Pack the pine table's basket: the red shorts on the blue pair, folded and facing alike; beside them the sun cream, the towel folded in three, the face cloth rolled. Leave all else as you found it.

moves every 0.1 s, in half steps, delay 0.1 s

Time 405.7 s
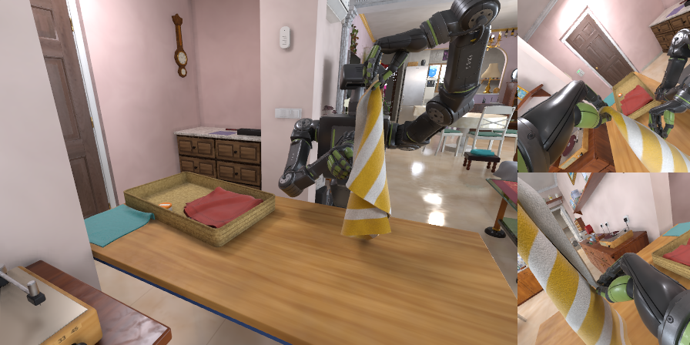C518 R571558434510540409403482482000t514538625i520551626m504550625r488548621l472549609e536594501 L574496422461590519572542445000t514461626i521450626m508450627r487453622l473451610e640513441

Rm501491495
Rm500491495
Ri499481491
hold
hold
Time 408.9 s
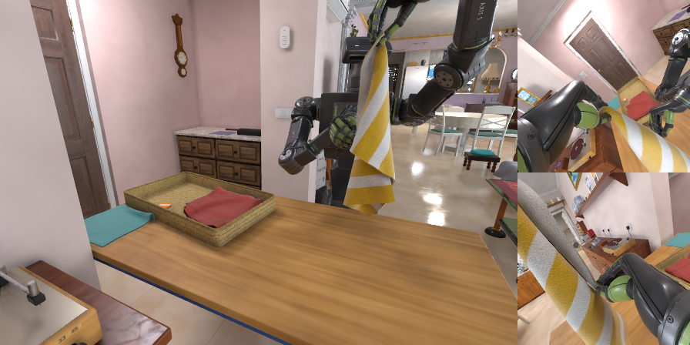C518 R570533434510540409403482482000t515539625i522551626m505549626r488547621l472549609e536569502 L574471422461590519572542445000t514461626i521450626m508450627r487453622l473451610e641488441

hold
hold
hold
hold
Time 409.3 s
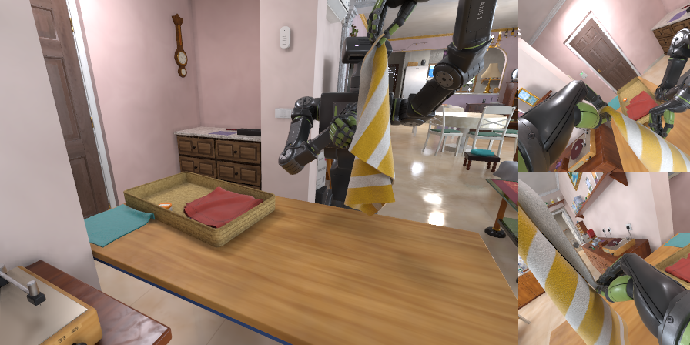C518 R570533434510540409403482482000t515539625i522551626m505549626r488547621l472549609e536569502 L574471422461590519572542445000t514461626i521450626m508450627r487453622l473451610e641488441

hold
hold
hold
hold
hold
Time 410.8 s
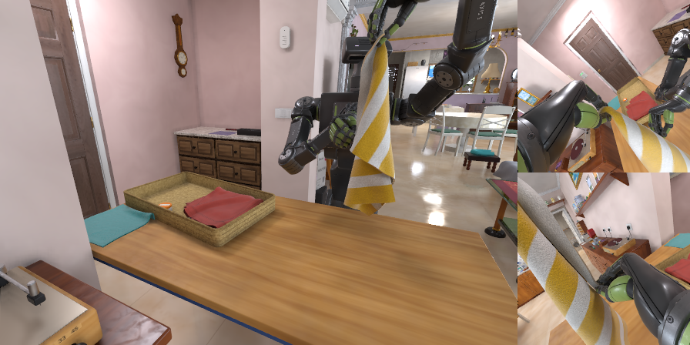C518 R570533434511542410404482480000t515539625i522551626m505549626r488547621l472549609e535568501 L575471422461590519572542445000t514461626i521450626m508450627r487453622l473451610e641488441

R468478504516482508500 L506512494498502500500
R468480504516482510500 L508510494498502500500
R468480504514484510500e462476504 L508510494496500500500
R470478504514484508500e454466504 L508510496
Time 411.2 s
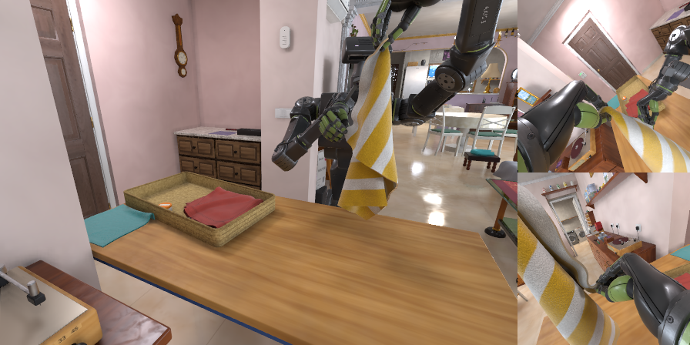C518 R563529435519554418409479464000t515539625i522551626m505549625r488547621l472549609e528565502 L576474419461591518571541444000t514461626i521450626m508450627r487453622l473451610e642489440

R470478504516482508500e448456504 L508510496498500500500
R470480504516482510500e444452508 L508510494498502500500
R468480504516484510500e448452510 L506512494
R468478504516484508500e456462512 L506510496496500500500
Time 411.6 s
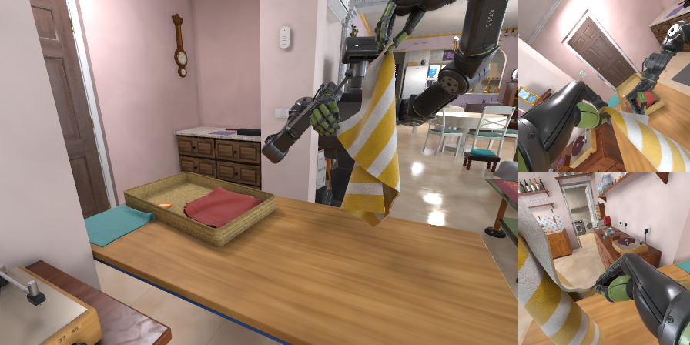C518 R557526435525564428416478451000t515539625i522551626m505549625r488547621l472549609e518556503 L578477417461591516571540443000t514461626i521450626m508450627r487453622l473451610e643491439

R470480502516482508500 L508512494
R472480502514482510500 L510510494
R472478502514484510500t504533484 L508510494498502500500
R478474498512484514500 L508512492496502500500
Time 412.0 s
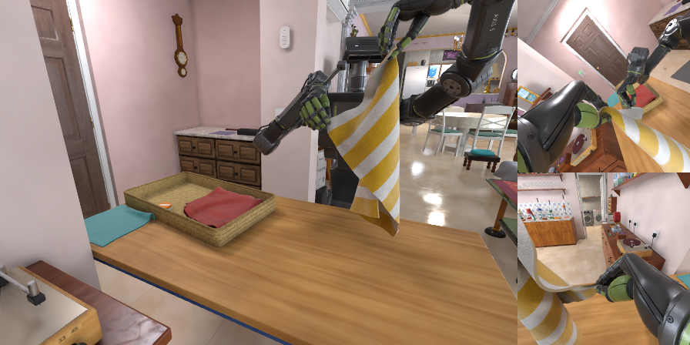C518 R551522436529574439425479438000t515540625i522551626m505549625r488547621l472549609e510549505 L579480415461591515571540442000t514461626i521450626m508450627r487453622l473451610e645493437

R484468494510486518500 L510514490
R486466494510486518500 L514514490498500500500
R488466492508486518500 L514514490496502500500
R488466492508486520500 L514514490
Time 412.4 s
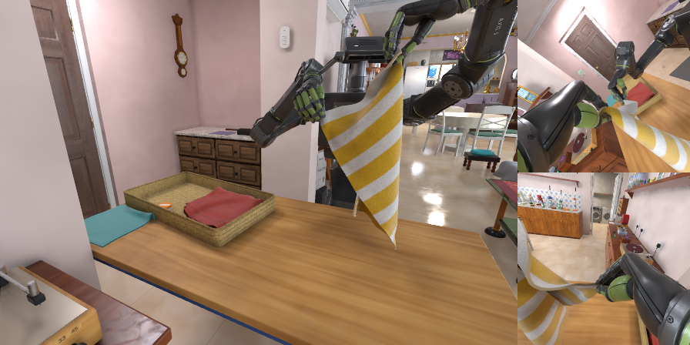C518 R546517435526583450435477428000t515540625i522551626m505549625r488547621l472549609e508541504 L581483412461591513571539441000t514461626i521450626m508450627r487453622l473451610e646494437

R488466494508486520500 L512514490
R488466494508486518500 L512514490496500500500
R488466492508486518500 L510514490
R488466492508486520500 L512512490496502500500
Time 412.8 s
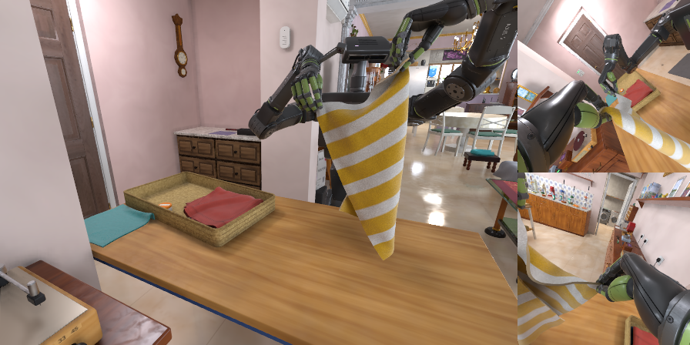C518 R543510433519589458447473420000t515540625i522551626m505549625r488547621l472549609e507532503 L584487408461592511570537440000t514461626i521450626m508450627r487453622l473451610e647496436

R488468492508486520500 L512514490
R488468494508486520500 L512514490
R488468494508486520500 L512514490496500500500
R488466492508486518500 L512514492
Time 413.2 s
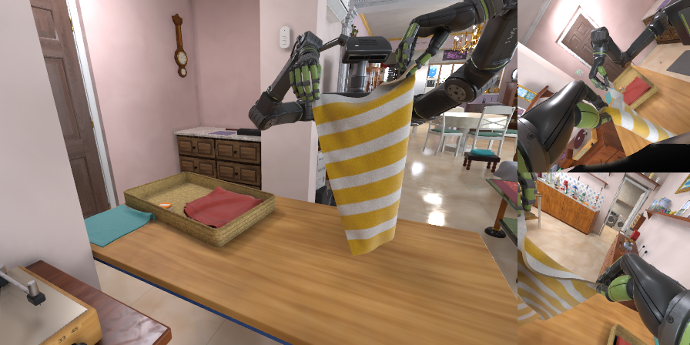C518 R540504431509594466460472413000t515540625i522551626m505549625r488547621l472549609e507523502 L586490405461592510570536438000t514461626i521450626m508450627r487453622l473451610e647496436

R488466492508484518500 L512514492496502500500
R486466494508486520500 L512514490
R488470496508488518500 L510512492
R492480500506492510500 L506506498498500500500
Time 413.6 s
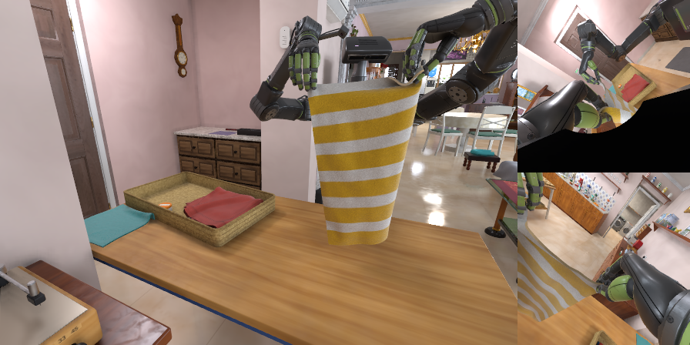C518 R537497428499596473474473407000t515541625i522551626m505549625r488547621l472549609e509514501 L589493401461592508569535437000t514461626i521450626m508450627r487453622l473451610e648497435

R498492502502496504500
hold
R498498504 L500498506
hold
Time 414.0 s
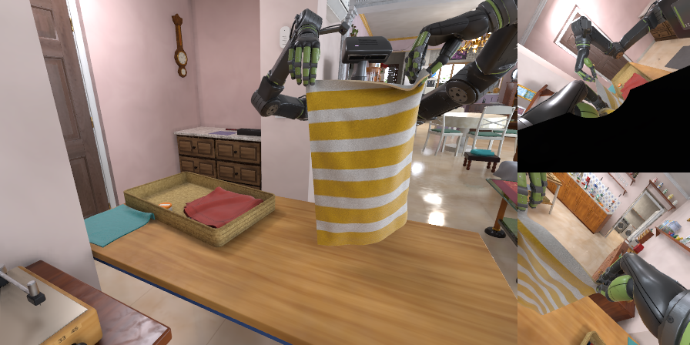C518 R536495428495597476479475405000t515541625i522551626m505549625r488547621l472549609e510511501 L590494400461592508569535437000t514461626i521450626m508450627r487453622l473451610e648497435

hold
hold
hold
hold
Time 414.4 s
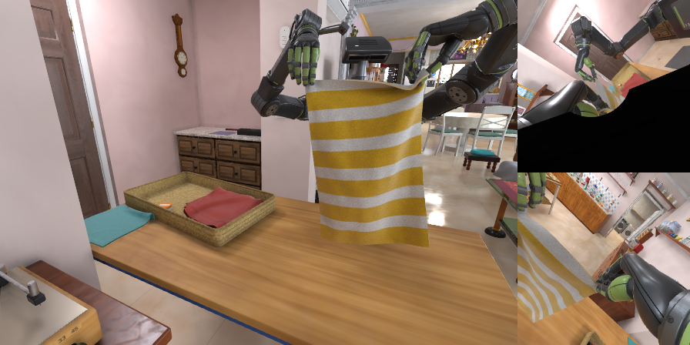C518 R536495428495597475479475405000t515541625i522551626m505549625r488547621l472549609e510511501 L590494400461592508569535437000t514461626i521450626m508450627r487453622l473451610e648497435

hold
hold
hold
hold
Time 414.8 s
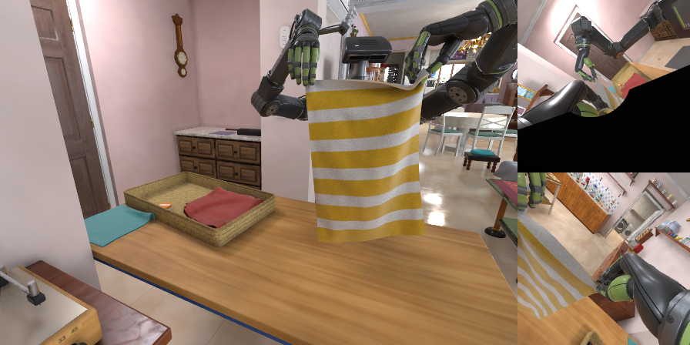C518 R536495428495597475479475406000t515541625i522551626m505549625r488547621l472549609e510511501 L590494400461592508569535437000t514461626i521450626m508450627r487453622l473451610e648497435

hold
hold
hold
hold
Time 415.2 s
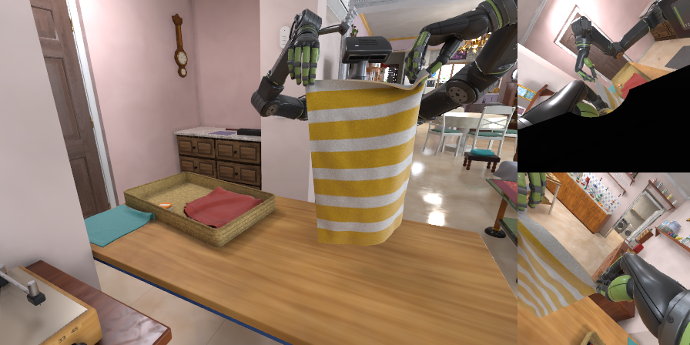C518 R536495428495597475479475406000t515541625i522551626m505549625r488547621l472549609e510511501 L590494400461592508569535437000t514461626i521450626m508450627r487453622l473451610e648497435

hold
hold
hold
hold
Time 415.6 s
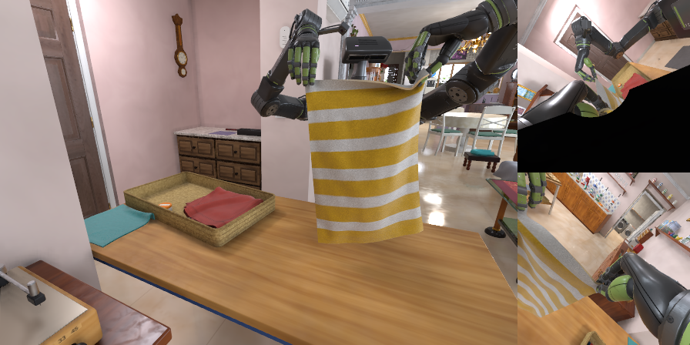C518 R536495428495597475479475406000t515541625i522551626m505549625r488547621l472549609e510511501 L590494400461592508569535437000t514461626i521450626m508450627r487453622l473451610e648497435

hold
hold
hold
hold
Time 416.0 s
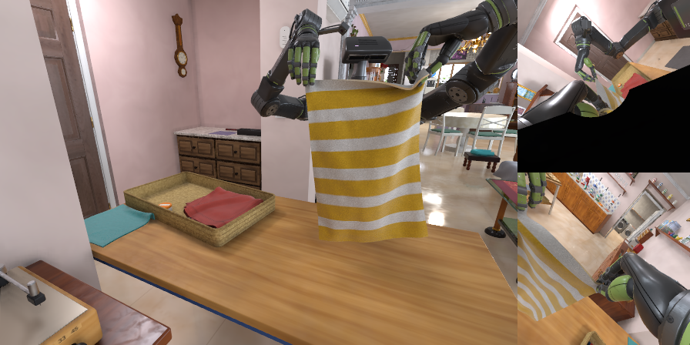C518 R536495428495597475479475406000t515541625i522551626m505549625r488547621l472549609e510511501 L590494400461592508569535437000t514461626i521450626m508450627r487453622l473451610e648497435

hold
hold
hold
hold
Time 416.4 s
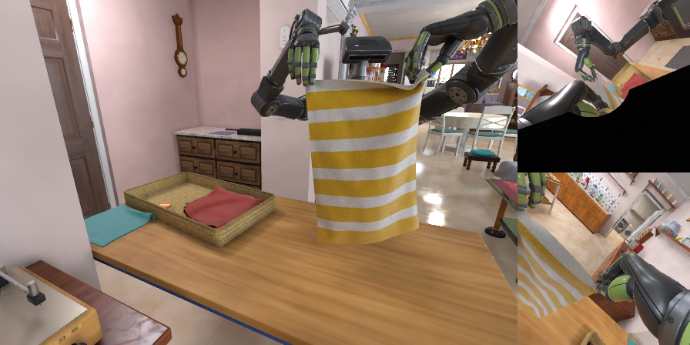C518 R536495428495597475479475406000t515541625i522551626m505549625r488547621l472549609e510511501 L590494400461592508569535437000t514461626i521450626m508450627r487453622l473451610e648497435

hold
hold
hold
hold
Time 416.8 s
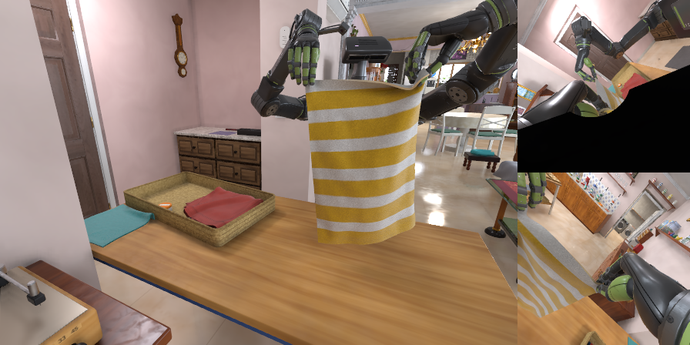C518 R536495428495597475479475406000t515541625i522551626m505549625r488547621l472549609e510511501 L590494400461592508569535437000t514461626i521450626m508450627r487453622l473451610e648497435

hold
hold
hold
hold
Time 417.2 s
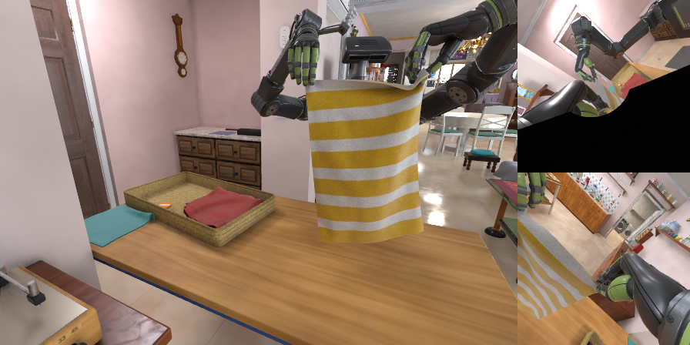C518 R536495428495597475479475406000t515541625i522551626m505549625r488547621l472549609e510511501 L590494400461592508569535437000t514461626i521450626m508450627r487453622l473451610e648497435

hold
hold
hold
hold
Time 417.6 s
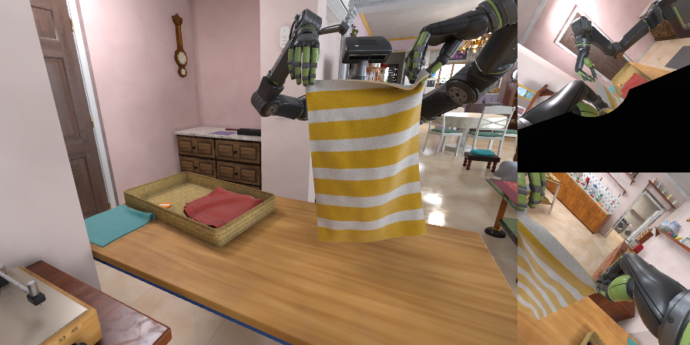C518 R536495428495597475479475406000t515541625i522551626m505549625r488547621l472549609e510511501 L590494400461592508569535437000t514461626i521450626m508450627r487453622l473451610e648497435

hold
hold
hold
hold
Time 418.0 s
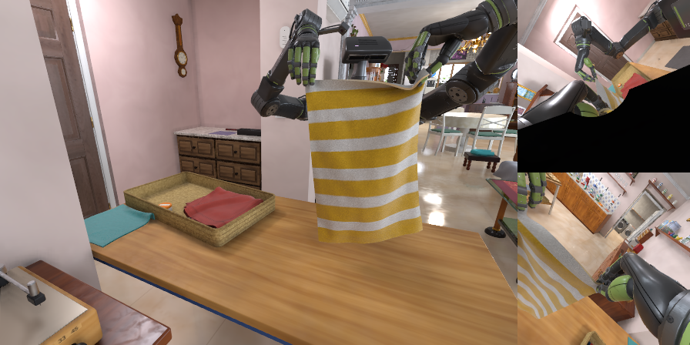C518 R536495428495597475479475406000t515541625i522551626m505549625r488547621l472549609e510511501 L590494400461592508569535437000t514461626i521450626m508450627r487453622l473451610e648497435

hold
hold
hold
hold
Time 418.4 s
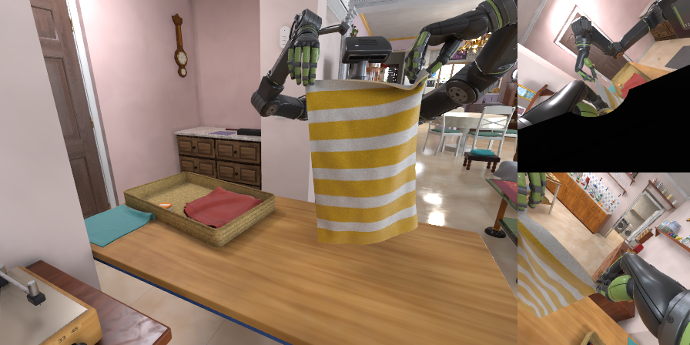C518 R536495428495597475479475406000t515541625i522551626m505549625r488547621l472549609e510511501 L590494400461592508569535437000t514461626i521450626m508450627r487453622l473451610e648497435

B501501500
B505508500
B513521500
B521533501
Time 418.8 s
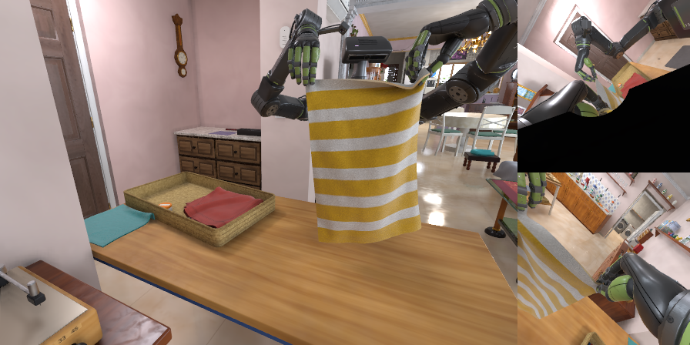C518 R536494427495597475479474406000t515541625i522551626m505549625r488547621l472549609e510511500 L590494399461592507569534437000t514461626i521450626m508450627r487453622l473451610e649497434

B524538501
B522535501
B516524501
B507510500
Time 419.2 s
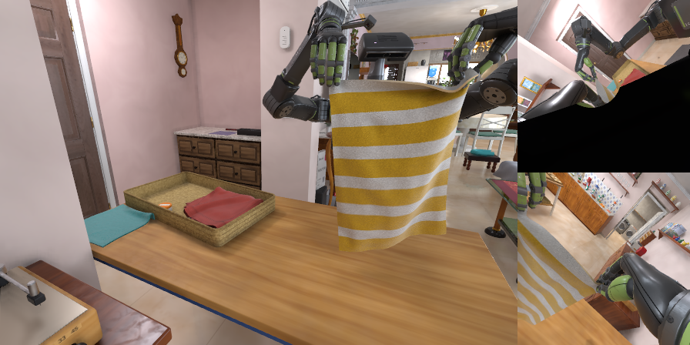C518 R548496407495597476480476405000t515541625i522551626m505549625r488547621l472549609e520511484 L602496380461592508569535437000t514461626i521450626m508450627r487453622l473451610e657497419

hold
hold
hold
hold
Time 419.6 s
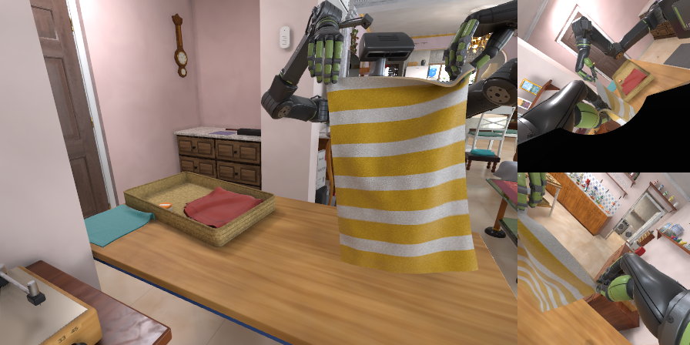C518 R545494411495597474479474406000t515541625i522551626m505549625r488547621l472549609e519511483 L599493384461592507569534436000t514461626i521450626m508450627r487453622l473451610e659498416

hold
L508502494500500500500
hold
L498494514
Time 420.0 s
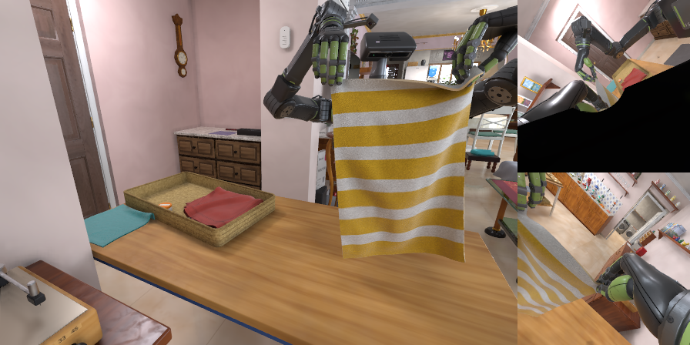C518 R548495408495597476479475405000t515541625i522551626m505549625r488547621l472549609e521511482 L601495380461592508570535437000t514461626i521450626m508450627r487453622l473451610e659497416

hold
R500498504 L500498506
hold
hold
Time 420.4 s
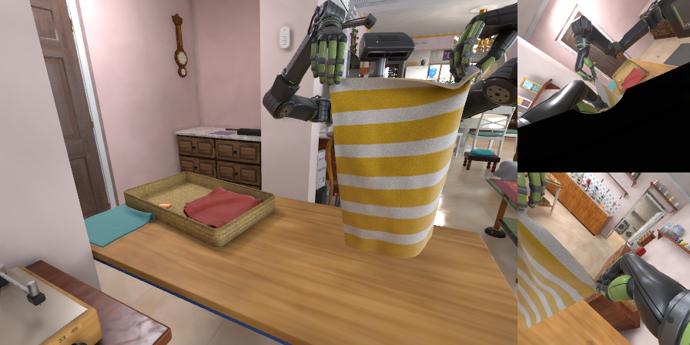C518 R547495409495597475479475405000t515541625i522551626m505549625r488547621l472549609e521511482 L601494381461592507570534437000t514461626i521450626m508450627r487453622l473451610e659497416

hold
hold
hold
hold
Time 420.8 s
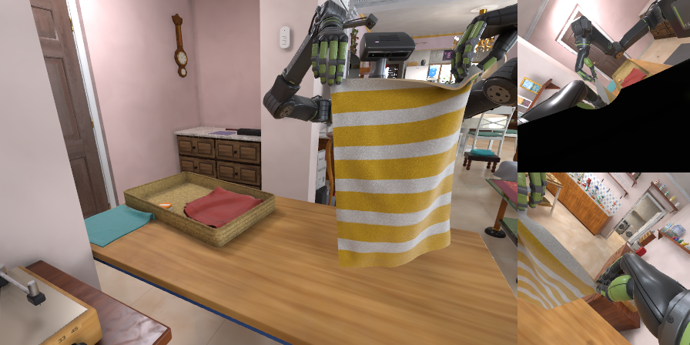C518 R547495408495597475479475405000t515541625i522551626m505549625r488547621l472549609e521511482 L601494381461592507570534437000t514461626i521450626m508450627r487453622l473451610e659497417

R498498504
hold
hold
hold
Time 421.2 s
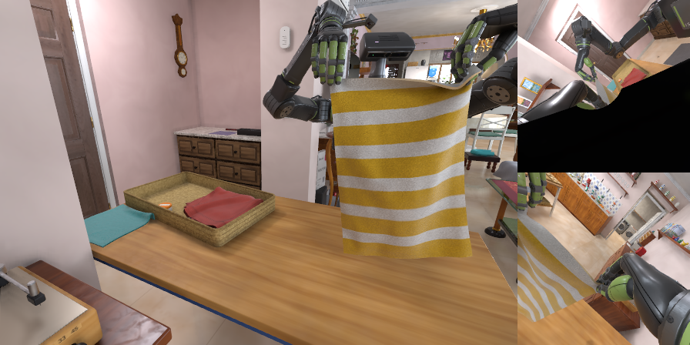C518 R547495409495597475479475405000t515541625i522551626m505549625r488547621l472549609e521511482 L601494381461592507570534437000t514461626i521450626m508450627r487453622l473451610e659497417

hold
hold
hold
hold
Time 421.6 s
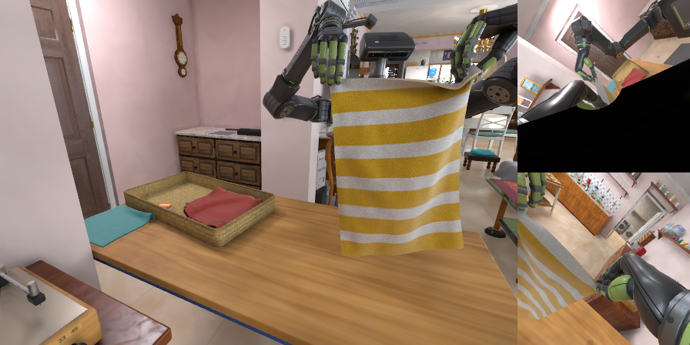C518 R547495409495597475479475405000t515541625i522551626m505549625r488547621l472549609e521511482 L601494381461592507570534437000t514461626i521450626m508450627r487453622l473451610e659497417

hold
hold
hold
hold
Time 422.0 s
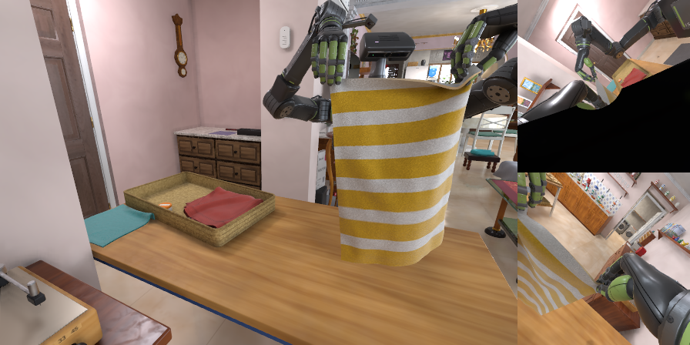C518 R547495409495597475479475405000t515541625i522551626m505549625r488547621l472549609e521511482 L601494381461592507570534437000t514461626i521450626m508450627r487453622l473451610e659497417

hold
hold
hold
hold
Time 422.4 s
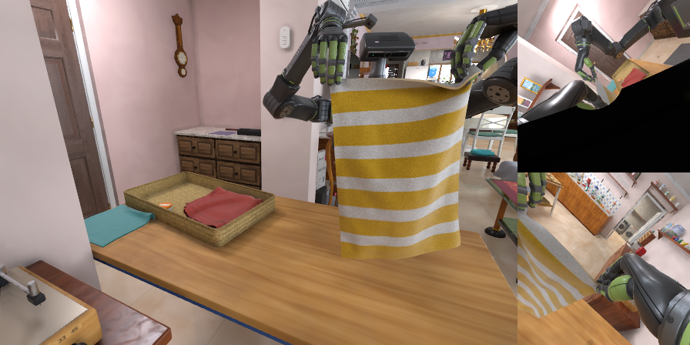C518 R547495409495597475479475405000t515541625i522551626m505549625r488547621l472549609e521511482 L601494381461592507570534437000t514461626i521450626m508450627r487453622l473451610e659497417

hold
hold
hold
hold
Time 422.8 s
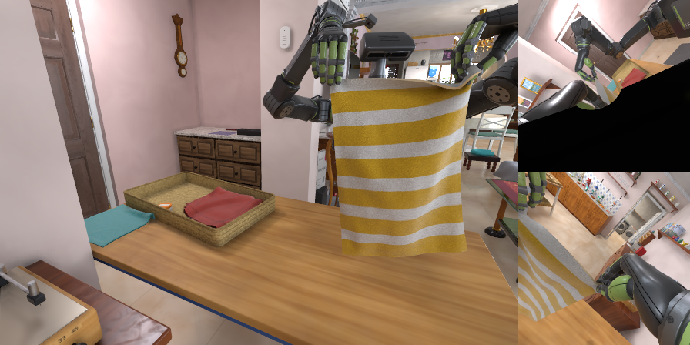C518 R547495409495597475479475405000t515541625i522551626m505549625r488547621l472549609e521511482 L601494381461592507570534437000t514461626i521450626m508450627r487453622l473451610e659497417

hold
hold
hold
hold
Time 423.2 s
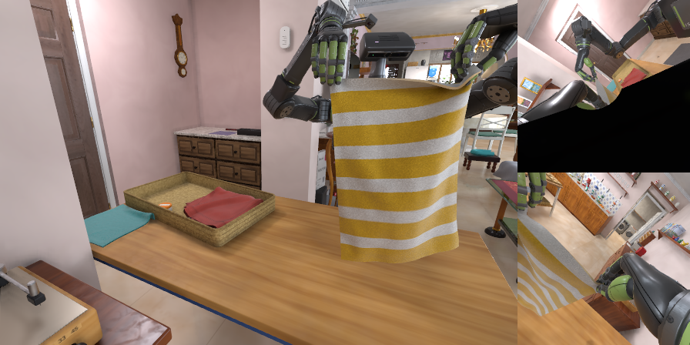C518 R547495409495597475479475405000t515541625i522551626m505549625r488547621l472549609e521511482 L601494381461592507570534437000t514461626i521450626m508450627r487453622l473451610e659497417

hold
hold
R496504498 L498508502490504502500
R492510492500498500500 L496518498480506506500
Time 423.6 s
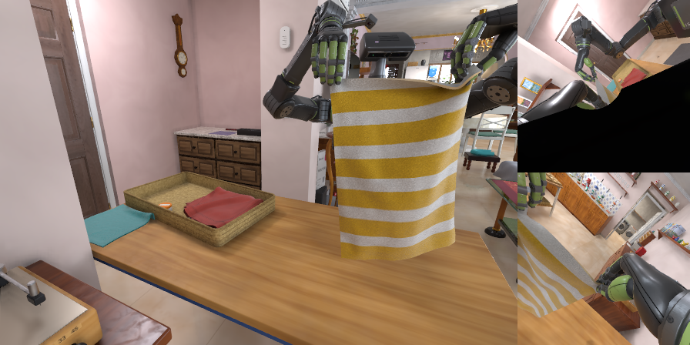C518 R547495408495597475479475405000t515541625i522551626m505549625r488547621l472549609e521511482 L601495381461592507569534436000t514461626i521450626m508450627r487453622l473451610e659497417

R490512490 L494524496476506506500
R490512490498496500500 L494524496474508506500
R490510492 L494522496474508506500
R490510492 L494520496476508506500
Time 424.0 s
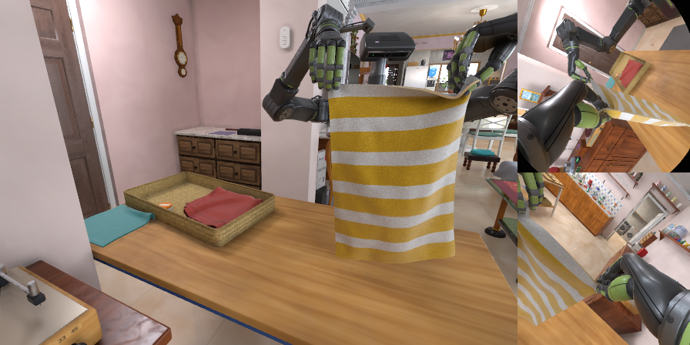C518 R545498405495597475481474405000t515541625i522551626m505549625r488547621l472549609e520513482 L599500378457590492564524427000t514461626i521450626m508450627r487453622l473451610e663503414

R490512492500498500500 L494522496476508506500
R488512490500496500500 L496522494476508506500
R490510490 L496522494476508508500
R490510492 L496522494476506506500
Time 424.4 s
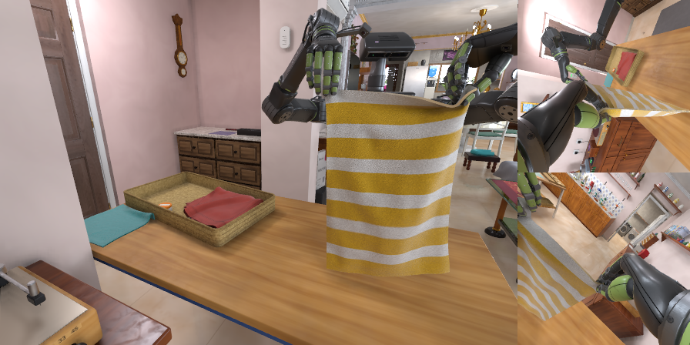C518 R543501403496597475483474405000t515541625i522551626m505549625r488547621l472549609e519515482 L598505376452585479559514420000t514461626i521450626m508450627r487453622l473451610e667508413

R494516496498496500500 L498522498482506504500
R496520502500494500500 L500522504490506504500
R498520506500496500500 L502522504492504504500
R500518508500496502500 L502520506492504502500
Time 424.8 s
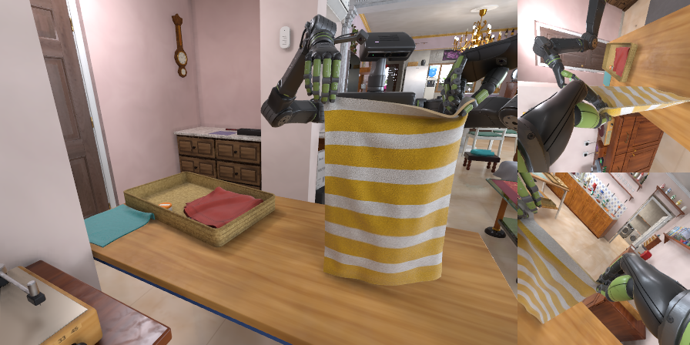C518 R542505401497597475486474404000t515541625i522551626m505549625r488547621l472549609e519518482 L597510375447580472555507417000t514461626i521450626m508450627r487453622l473451610e670514412

R504518516500492502500 L508518516496504502500
R510516528502490500500 L514514526500504500500e526518502
R514516536502488498500 L516514530500504500500e530514502
R514514536502488500500 L516514532500504500500e526518502
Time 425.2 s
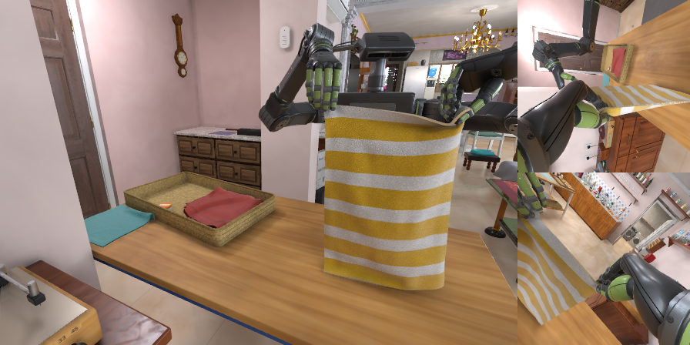C518 R544510405498597475491475404000t515541625i522551626m505549625r488547621l472549609e517522484 L599514378445579471552505415000t514461626i521450626m508450627r487453622l473451610e675519412

R514516534504488500500 L516514532500504500500
R514516534504488500500 L516514530502506498500
R512516534504490500500 L516512530502506498500
R512516536504490500500 L516514530500504500500
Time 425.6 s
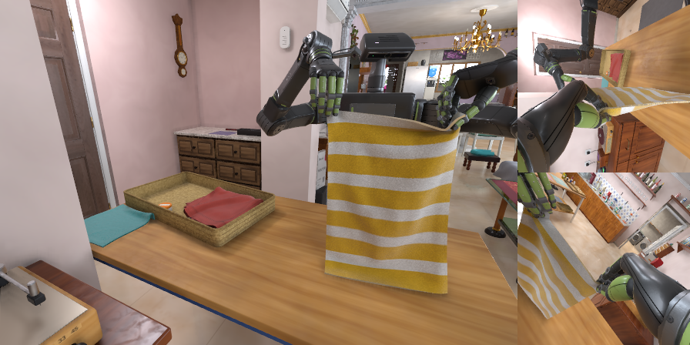C518 R548513411500597477500477403000t515541625i522552626m505549625r488547621l472549609e514527486 L602518384444579473549505413000t514461626i521450626m508450627r487453622l473451610e681523413

R514516536502488500500 L516514532500504500500
R516516536504488500500 L516514532502504498500
R512520534504488500500 L514516528
R510524530504488498500 L514520526504500496500
